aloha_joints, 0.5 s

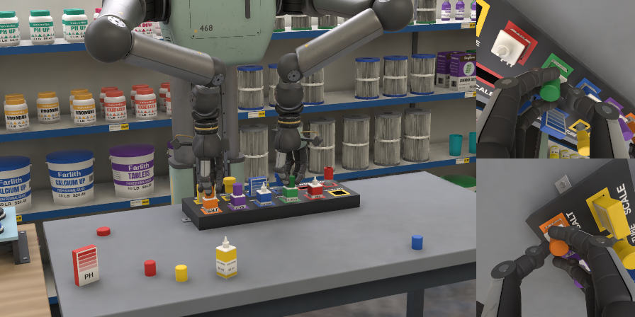R joints 79 24 -118 130 -71 -28 41, 267 -108 98, 1 1 -100, -89 46 -1, 17, tips 0 -13 143, 23 0 141, 0 21 148, -23 1 142. L joints 86 22 -127 131 -61 -27 -44, 265 116 93, 0 -1 -100, 55 -83 0, 17, tips 0 12 143, 23 -4 142, 0 -23 148, -23 -3 142. Torso joints 913. Base. Camera 1869 -568 608, -92 31 -25, 33 94 -3
[1.494, 0.390, -2.214, 2.288, -1.065, -0.473, -0.765, 0.13, 0.000, 0.012, 0.143, 0.023, -0.004, 0.142, 0.000, -0.023, 0.148, -0.023, -0.003, 0.142, 1.377, 0.424, -2.052, 2.277, -1.235, -0.496, 0.720, 0.13, 0.000, -0.013, 0.143, 0.023, 0.000, 0.141, 0.000, 0.021, 0.148, -0.023, 0.001, 0.142, 0.913, 0.000, 0.000, 0.000]

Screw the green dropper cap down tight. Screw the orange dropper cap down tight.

[1.497, 0.389, -2.226, 2.297, -1.060, -0.487, -1.926, 0.00, 0.000, -0.005, 0.135, 0.023, -0.004, 0.142, 0.000, 0.004, 0.137, -0.023, -0.003, 0.142, 1.383, 0.415, -2.066, 2.284, -1.229, -0.499, 1.904, 0.02, 0.000, -0.001, 0.139, 0.023, 0.002, 0.142, 0.000, 0.000, 0.141, -0.023, 0.004, 0.143, 0.912, 0.000, 0.000, 0.001]
